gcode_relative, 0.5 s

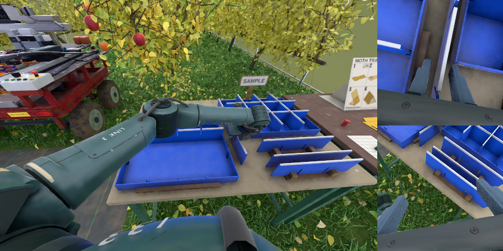R 338 -418 245, 49 58 -65, 87 -37 33, 110. L 584 -65 49, 45 17 -88, 34 -94 0, 30. Base. Camera 111 23 483, 73 20 -65, 27 -96 0

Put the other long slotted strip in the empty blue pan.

T2 G91 G1 X-0.1 Y-0.1 Z-0.1 A-0.2 B0.0 C0.1 S0.0
